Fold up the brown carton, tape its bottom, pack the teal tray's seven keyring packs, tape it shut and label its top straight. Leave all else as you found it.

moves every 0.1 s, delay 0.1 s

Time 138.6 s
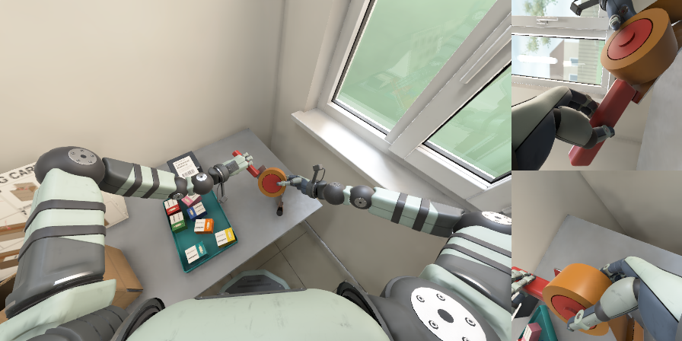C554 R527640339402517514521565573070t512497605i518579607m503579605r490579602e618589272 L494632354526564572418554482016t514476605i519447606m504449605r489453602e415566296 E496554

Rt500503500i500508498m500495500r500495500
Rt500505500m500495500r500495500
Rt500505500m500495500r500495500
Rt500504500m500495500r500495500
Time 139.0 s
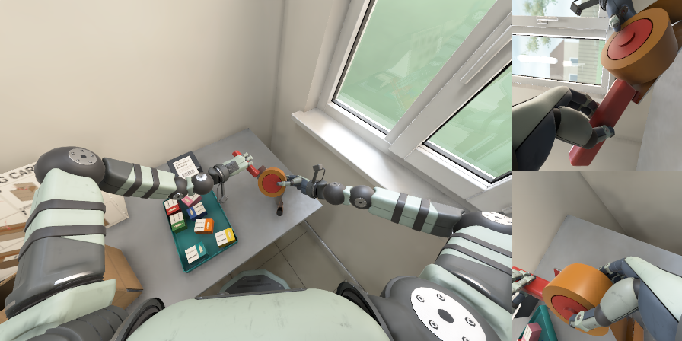C554 R527640339402517514521565573066t513501605i518586605m503573605r490573602e618589272 L494632354526564572418554481016t514476605i519447606m504449605r489453602e415566296 E496554

Rt500505500m500495500r500495500
Rt500505500m500495500r500495500 Lt497461479m500512495r501509496
Rm500495500r500495500
Rt500499500m500498500r499500500
Rt501516499i500491502m500497499r500504500
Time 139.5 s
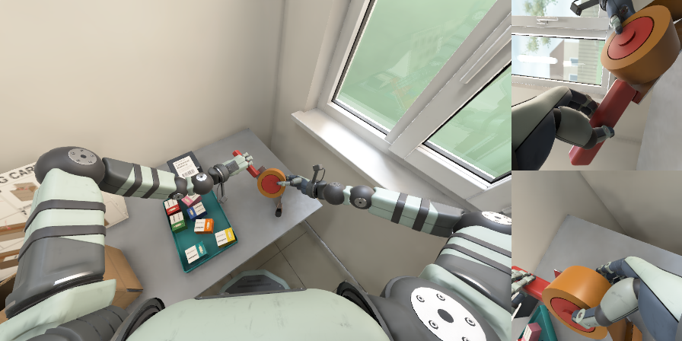C554 R527640339402517514521565573059t512505605i518587605m503567605r490568602e618589272 L494632354526564572418554482016t513477605i519447606m504449605r489453602e415566296 E496554

Rt502533494i499481503m500492498
Rt504544487i499474503m500488497
Rt503538488m501484496r500492499
Rt503538486i500483498m501477493
